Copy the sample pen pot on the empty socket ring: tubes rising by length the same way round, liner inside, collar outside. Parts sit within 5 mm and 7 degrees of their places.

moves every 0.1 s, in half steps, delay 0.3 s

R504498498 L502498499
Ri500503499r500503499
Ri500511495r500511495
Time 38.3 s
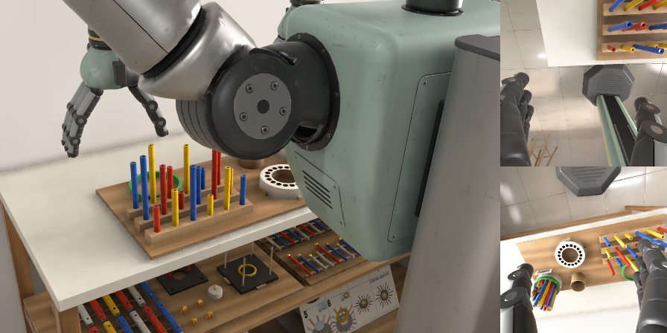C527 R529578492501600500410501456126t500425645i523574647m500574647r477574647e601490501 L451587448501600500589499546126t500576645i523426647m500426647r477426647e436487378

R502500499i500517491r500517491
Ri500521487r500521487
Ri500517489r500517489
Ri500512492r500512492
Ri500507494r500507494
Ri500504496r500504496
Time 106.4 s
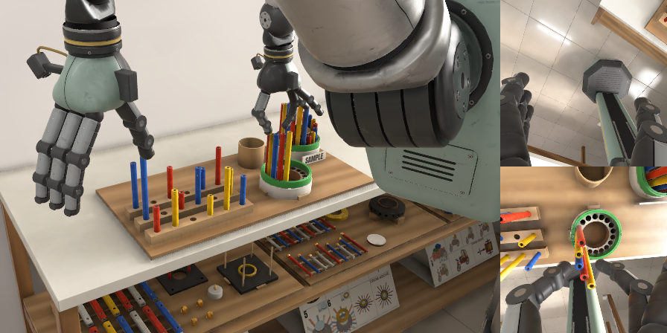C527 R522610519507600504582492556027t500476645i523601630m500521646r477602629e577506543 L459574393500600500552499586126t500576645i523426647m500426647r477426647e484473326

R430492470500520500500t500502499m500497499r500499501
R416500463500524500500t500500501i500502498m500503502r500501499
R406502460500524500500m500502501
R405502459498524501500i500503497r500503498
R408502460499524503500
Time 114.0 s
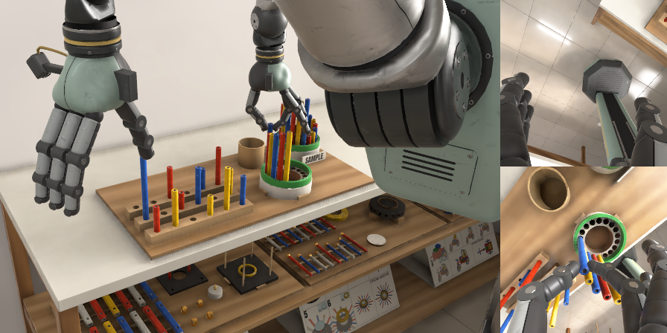C527 R520615527508600500599492491006t500487644i523577645m500511646r477582644e576508544 L459574393501600500552499586126t500576645i523426647m500426647r477426647e484473325

R502516499e494512502
hold
hold
R501500497
Rt500507497m500489496
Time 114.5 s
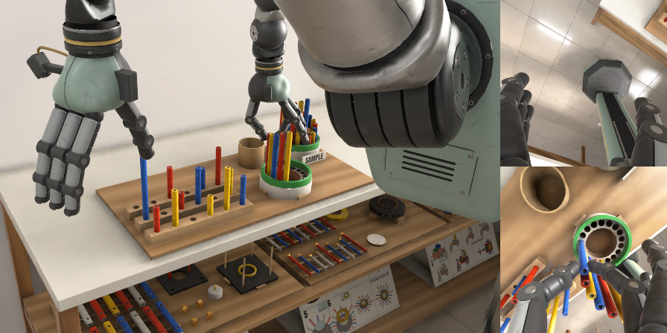C527 R520621528508600500599492491006t500488644i523577645m500511646r477582644e576514545 L459574393501600500552499586126t500576645i523426647m500426647r477426647e484473325

Rt500502499m500496499
Rt500499500m500501500
hold
Rt500499500m500501500
Rt500499500
Rt500496500i500503499m500503500r500503499
Rt500493500i500510495m500506500r500509495
Rt500494500i500513493r500510493
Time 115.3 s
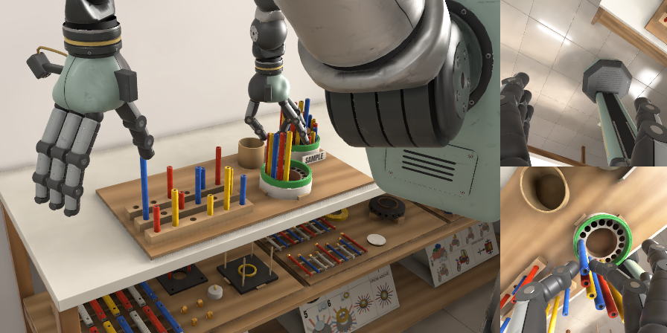C527 R520621527508600500599492491010t500486644i523577645m500514646r477582644e576514545 L459574393501600500552499586126t500576645i523426647m500426647r477426647e483473326

Ri500517490m500503500
R502494499i500514491r500511491
R500474496i500512492r500512490
R496454491501502502500
R493448483500504500500i500504496
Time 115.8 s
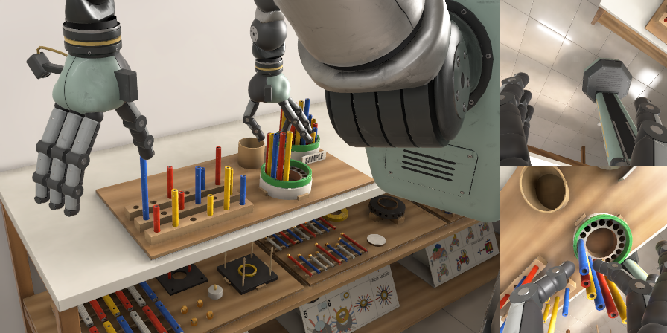C527 R520621527508600500599492491021t500480645i523593637m500519646r477589640e576514545 L459574393501600500552499586126t500576645i523426647m500426647r477426647e484473325

R487452473500506500500i500502498
R476458458500510500500r500506495
R465466441500514500500r500506495
R455480427500518500500r500506495e435484472
R451494416500520500500e424490468
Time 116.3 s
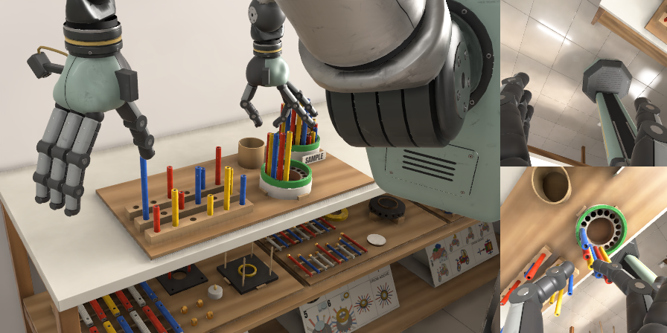C527 R517609523507600500599493487022t500479645i523602630m500519646r477596635e576509544 L459574393500600500552499586126t500576645i523426647m500426647r477426647e484473325

R447506412500522500500e419502466
R450518414498520501500e421512465
R461532430498518501500
R470540447498514501500
R479550463500508500500
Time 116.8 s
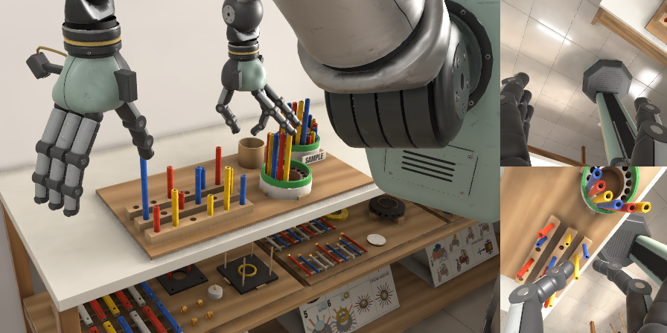C527 R503607502507600499595493469022t500479645i523602629m500519646r477603629e559506537 L459574393500600500552499586126t500576645i523426647m500426647r477426647e484473326

R489550479501504502500
R495544489
R500530496
R504516498
hold
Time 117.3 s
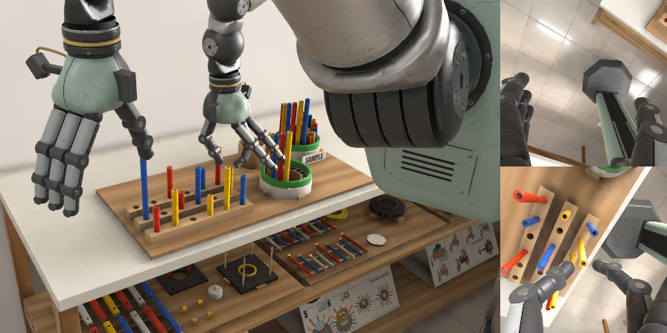C527 R496621491507600498591493460022t500479645i523602629m500519646r477603629e544515530 L459574393501600500552499586126t500576645i523426647m500426647r477426647e484473325

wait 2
Rt500503500m500497500
Rt500504500m500496500
R503498501
Rt500504500m500496500
R503500501t500504500m500496500
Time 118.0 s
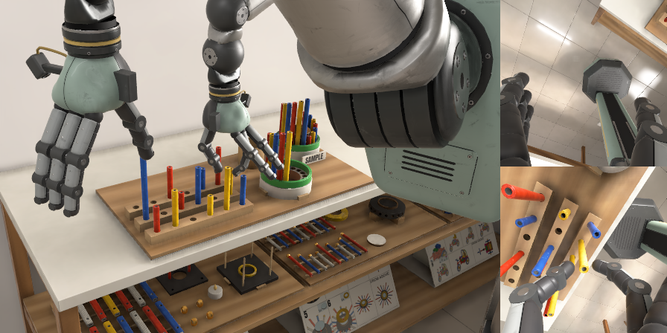C527 R496623490507600498592493460020t500480645i523602629m500518646r477603629e543516530 L459574393501600501552499586126t500576645i523426647m500426647r477426647e484473325

Rt500504500m500496500
Rt500504500m500497500
Rt500502499i500499501m500495498r500499500
Rt500506498i500495504m500489496r500497503
Rt500509496i500494505m500484493r500494505
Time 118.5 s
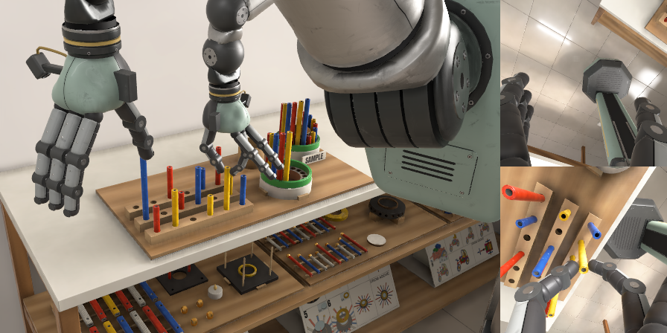C527 R496623491507600498592493460009t500485645i523602629m500513646r477603629e543516530 L459574393501600500552499586126t500576645i523426647m500426647r477426647e484473325

R502484499i500494505r500494505
R503460501t500510496i500494505r500492506
R506432504i500494505r500493505
R511410511i500493505e529446503
R519402525i500493504e543438506
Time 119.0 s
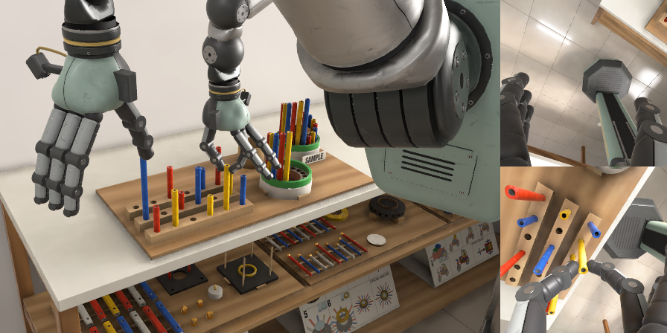C527 R496621491507600498592493460006t500486644i523597634m500510646r477595636e544516530 L459574393501600500552499586126t500576645i523426647m500426647r477426647e484473325

R527404541499502498500i500494504r500501499e556428505
R539416558i500493504e567438510
R546428572i500493504e576454517
R551444578500502500500i500496502e578458511
R553452582i500497501e577466510
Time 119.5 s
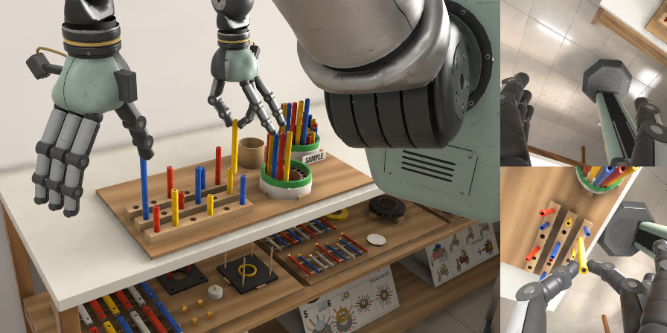C527 R500597497507600498591493460006t500486644i523587640m500511646r477585642e554501532 L459574393501600501552499586126t500576645i523426647m500426647r477426647e484473325

R553462582502502499500i500497501e570484513
R547474574501502497500
R538486562i500497501
R530502548500502500500
R526518537
